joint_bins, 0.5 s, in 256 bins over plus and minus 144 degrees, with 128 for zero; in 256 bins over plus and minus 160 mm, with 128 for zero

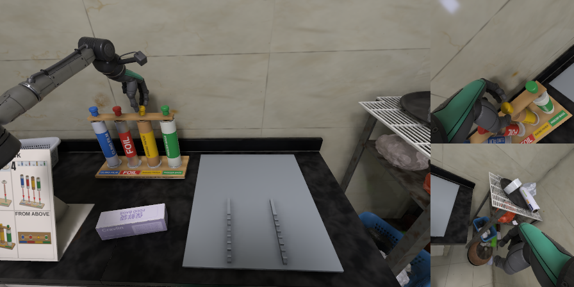R joints 29 97 -1 135 82 -79 54, 395 -301 1131, 0 0 -100, 99 -14 0, 11, tips 14 28 124, 15 65 125, 7 44 74, -10 41 66, -22 39 60. L joints 90 64 -70 57 74 -66 9, 606 560 1074, 0 0 -100, -96 -28 0, 33, tips 15 -23 124, 24 -71 126, 6 -71 125, -10 -41 63, -22 -40 56. Torso joints 286. Base. Head 25 30. Camera 119 39 1359, 74 37 -56, 43 -90 -4

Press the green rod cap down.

128 128 128 128 128 128 128 30 128 128 128 128 128 128 128 128 128 128 128 128 128 128 128 134 126 127 125 128 124 126 89 128 128 128 128 128 128 128 128 128 128 128 129 129 128 130 129 128 128 128 128 128
